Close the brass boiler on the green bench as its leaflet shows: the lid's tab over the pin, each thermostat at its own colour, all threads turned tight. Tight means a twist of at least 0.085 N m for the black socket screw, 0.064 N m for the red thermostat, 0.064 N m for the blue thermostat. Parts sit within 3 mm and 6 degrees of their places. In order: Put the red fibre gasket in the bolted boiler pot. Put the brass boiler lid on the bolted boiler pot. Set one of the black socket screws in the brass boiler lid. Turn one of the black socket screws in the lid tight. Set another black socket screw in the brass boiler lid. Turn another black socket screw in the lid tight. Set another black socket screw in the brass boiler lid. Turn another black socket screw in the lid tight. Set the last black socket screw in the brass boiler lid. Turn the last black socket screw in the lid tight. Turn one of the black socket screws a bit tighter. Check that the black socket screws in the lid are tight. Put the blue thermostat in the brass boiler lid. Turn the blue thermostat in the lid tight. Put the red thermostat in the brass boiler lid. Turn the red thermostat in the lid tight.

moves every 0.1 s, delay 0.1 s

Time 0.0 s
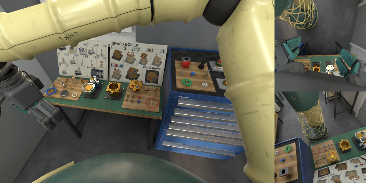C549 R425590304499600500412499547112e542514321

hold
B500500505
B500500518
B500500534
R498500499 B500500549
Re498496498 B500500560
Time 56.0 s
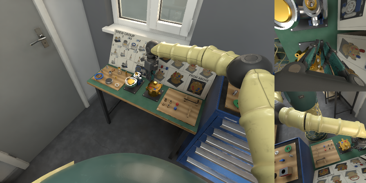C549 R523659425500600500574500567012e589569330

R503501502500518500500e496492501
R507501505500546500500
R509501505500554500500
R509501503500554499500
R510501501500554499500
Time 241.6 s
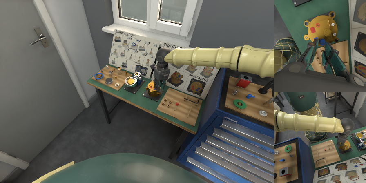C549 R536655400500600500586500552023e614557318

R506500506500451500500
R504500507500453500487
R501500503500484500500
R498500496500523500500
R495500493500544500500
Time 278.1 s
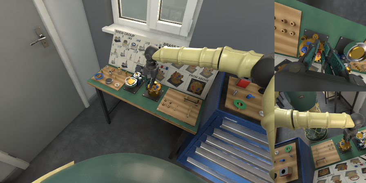C549 R521655405500600502414499551017e603563324

R497504498
R497503499
R496503500
hold
R497504501
R497504502
R496503503
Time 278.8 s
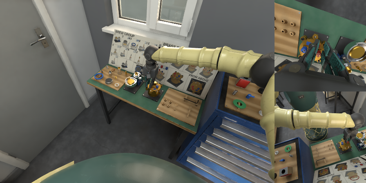C549 R520655406501600501414500552017e602564325

R497503503
R500501501500500500500
hold
hold
R499501501
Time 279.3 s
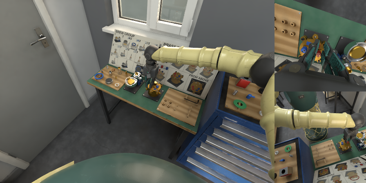C549 R521655406501600500415501552017e602563325

hold
R498500502500511501500
R495500504500532501500
R493500507500547501500
R494500509501552501500
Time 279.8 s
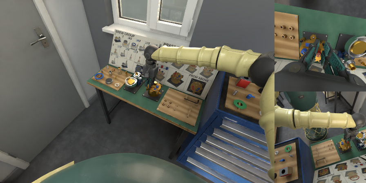C549 R520655406501600500428500570017e601563325

R496500509501553501500
R497500510501553500500
R500500510501554500500
R502499510501554500500
R503497509501551500500
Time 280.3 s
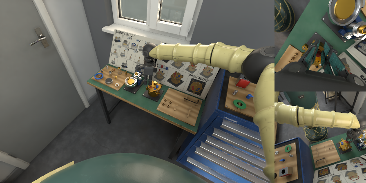C549 R518655411500600499520501598017e595561327

R502497505501533500500
R501497502501513499500
hold
hold
R497498496500476500510
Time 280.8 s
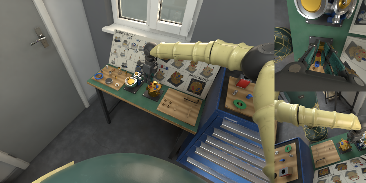C549 R519655414500600500566500575017e594559327

R496500492500453500506
R497501490500446500500
R499502490500446500500
R500501490500446500500
R502500491500447500500
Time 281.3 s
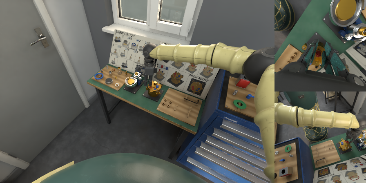C549 R518655410500600500496500600023e597562327

R504500491500448500500
R506500493500448500500
R504500496500468500487e502490498
R499500501500508500500e489477502
R494499505500540500500
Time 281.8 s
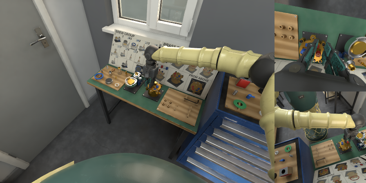C549 R520656406499600500421499561023e601562325

R494499508500552500500
R495499509500554500500
R497499509500554500493
R499499509500554500500
R501499509500554500500
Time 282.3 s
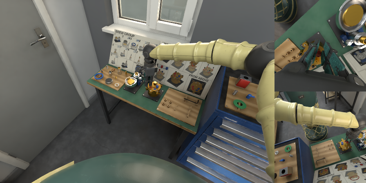C549 R518656410499600500498500600017e594556327

R503499509500554500500e485483502
R502500504500529499510e491490501
R498499497501486499506e503504500
R496499493501456500500
R498500491500447500500
